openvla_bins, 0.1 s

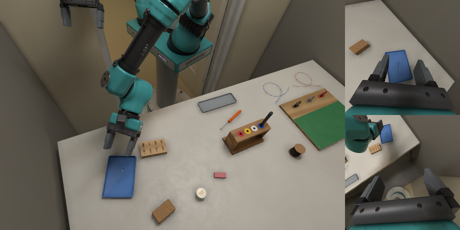R -288 -298 650, -6 95 30, -100 -5 -5, 94. L -169 105 626, -29 96 -4, -95 -29 13, 60. Camera 739, 6 -56 -83

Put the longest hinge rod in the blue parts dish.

128 128 128 128 128 128 255 128 128 128 128 128 128 163
